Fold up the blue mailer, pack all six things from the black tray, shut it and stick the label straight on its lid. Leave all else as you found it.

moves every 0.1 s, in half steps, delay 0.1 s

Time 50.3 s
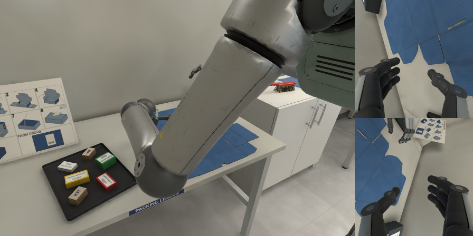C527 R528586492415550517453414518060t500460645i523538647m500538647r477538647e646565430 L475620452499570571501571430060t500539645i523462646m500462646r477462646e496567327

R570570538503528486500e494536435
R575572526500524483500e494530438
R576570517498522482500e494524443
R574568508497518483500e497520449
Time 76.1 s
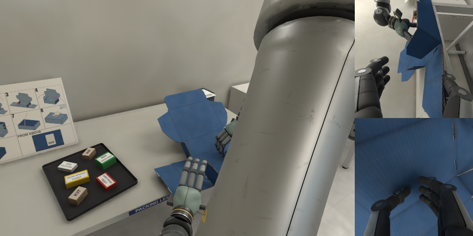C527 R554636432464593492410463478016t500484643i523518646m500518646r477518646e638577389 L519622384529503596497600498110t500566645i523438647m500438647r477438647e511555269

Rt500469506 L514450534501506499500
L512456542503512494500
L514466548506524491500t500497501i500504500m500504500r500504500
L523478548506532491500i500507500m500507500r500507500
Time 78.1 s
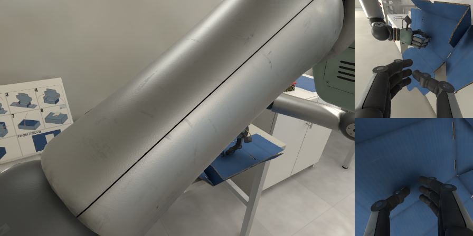C527 R554635431464593492410463478021t500479645i523518646m500518646r477518646e637577388 L521592401544553572452582469001t500507638i523489643m500488643r477489643e480535277

R524460504500498506500t500469502i500504500m500504500r500504500e524498527 L554526548472512526500t500513507e525602600
R533462513503496514500t500480498i500508500m500508500r500508500e574494556 L548522539476512521500i500498501m500498501r500498501e525582600
R540466517503494517500t500505497i500510500m500510500r500510500e582490545 L545522534477510520500e526568602
R538468515504492518500t500511497i500511500m500511500r500511500e572490529 L541522532479508519500e526556605
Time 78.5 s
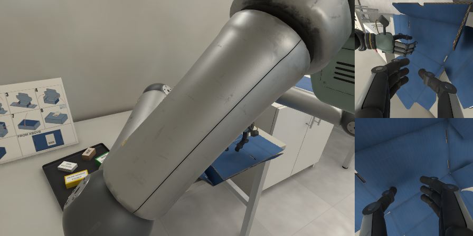C527 R559628433459591492412458475054t500451648i523523646m500523646r477523646e643577393 L530597410540570559438568461020t500519645i523482647m500482647r477482647e484551292

R548460525507490524500t500510497i500512500m500512500r500512500e593482528 L543536537476506519500e518540622
R564452535509486531500t500501498i500512500m500512500r500512500e622470530 L545558542469502520500e512524639
R571448542509484537500t500494499i500512500m500512500r500512500e633456530 L538576538469492514500e512512616
R571452545509484537500t500490500i500512500m500512500r500512500e629446529 L526592528473480504500e526516571
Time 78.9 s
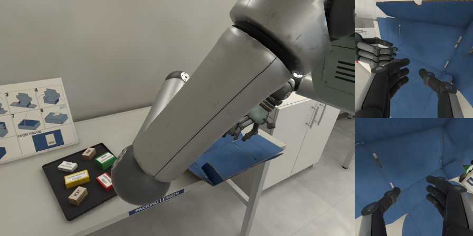C527 R570619439443582492424444466058t500460645i523537647m500537647r477537647e664573399 L539607418531585542429550450020t500520645i523482646m500482646r477482646e488560318

R555478549516482535500t500489500i500512500m500512500r500512500e588456516 L516600518476474499500
R537508559524478535500t500488500i500512500m500512500r500512500 L514602514476474499500
R520536568530476535500t500489500i500510500m500510500r500510500 L509586508482480499500
R510556575533476532500 L501566504
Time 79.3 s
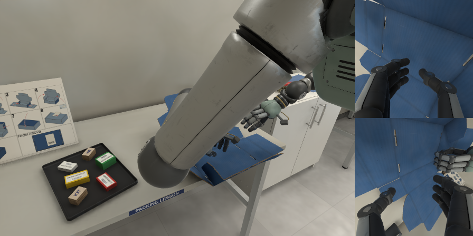C527 R581618454423563492451433444087t500447645i523552647m500552647r477552647e684564404 L543631422524593529441538429020t500520645i523482646m500482646r477482646e498565332

R505562575534476531500 L499550501
R502562569533474530500e455486577 L501544499500498500500
R503542548523482520500e468482567 L501536496
R506518523510496507500e489490528 Lt500510505
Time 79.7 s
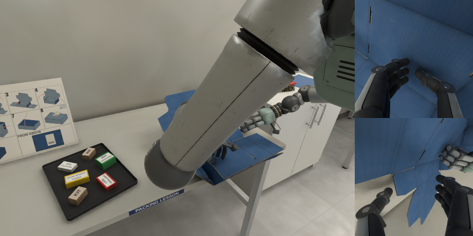C527 R581629468412547490476440424094t500443645i523555647m500555647r477555647e676561417 L542638423523593529442537428008t500508639i523482646m500482646r477482646e499566331

Re500498503 Lt500516507
R501500499 Lt500519509
Lt500522509
Lt500525510
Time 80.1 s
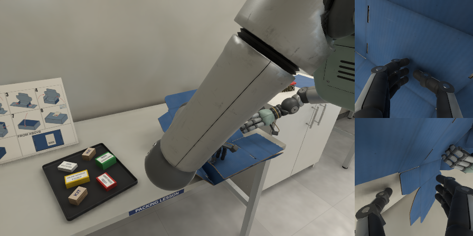C527 R582630469412547491476440423094t500443645i523555647m500555647r477555647e676561418 L542638423523593529442537428008t500507638i523482646m500482646r477482646e499566331

R500502500 Lt500528510
R499502501 Lt500530510
Lt500531510
Lt500533510
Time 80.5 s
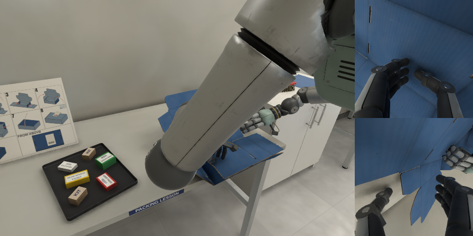C527 R582630469412547491476440423094t500443645i523555647m500555647r477555647e676561418 L543638423523593529442537428011t500511640i523482646m500482646r477482646e499566332

Lt500534510
L501526493
R493500499
R477498494497500500500t500500499 Lt500533508
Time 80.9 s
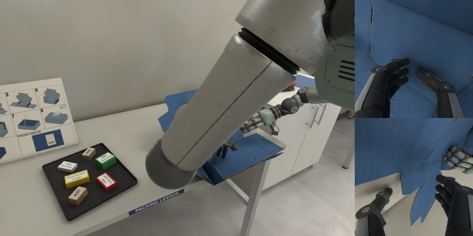C527 R582630469412547491476440423094t500443645i523555647m500555647r477555647e676561418 L543637424523593530442538428013t500513642i523482646m500482646r477482646e499566332

R462492487493500499500 Lt500534508
R459480476484506499500
R469468469475512497500 Lt500535507
R489460469465518496500
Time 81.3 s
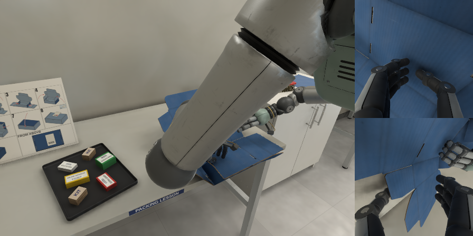C527 R575627465412547490473434430094t500443644i523555647m500555647r477555647e674562416 L543637424523593529442538428013t500513642i523482646m500482646r477482646e499566332

R501456470459524496500t500500501 Lt500536507
R501460465458524495500 Lt500536507
R490464462459520496500 Lt500536507
R469466463466518497500 Lt500536507
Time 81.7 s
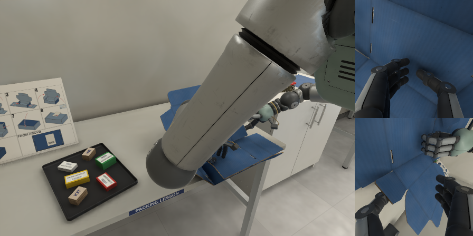C527 R574618458413547490461418458095t500442645i523555647m500555647r477555647e678565408 L543637424523593530442538428014t500514642i523482646m500482646r477482646e499566332

R447474465475514497500 Lt500536507
R435488469486506500500t500502500
R431504476e452522492 Lt500537506
R433520485
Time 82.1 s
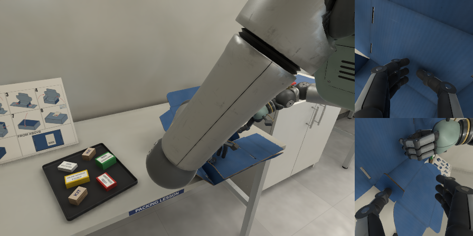C527 R563614451412547490457414474096t500442645i523555647m500555647r477555647e674568403 L543637424523593530442538428015t500514642i523482646m500482646r477482646e499566332

R446526492500500500500t500502500
R472516497t500502500
R507500501
R550478510
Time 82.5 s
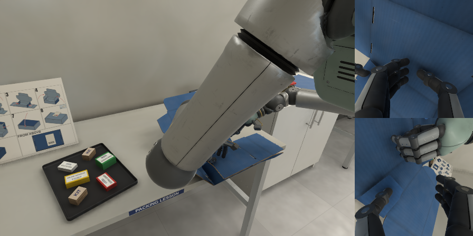C527 R555618450412547490457414474093t500444645i523555647m500555647r477555647e666571403 L543637424524593530442538428015t500515641i523482646m500482646r477482646e500566332

R582470517 Lt500536507
R595484524
R601498521499506499500t500499500
R598506498496526493500
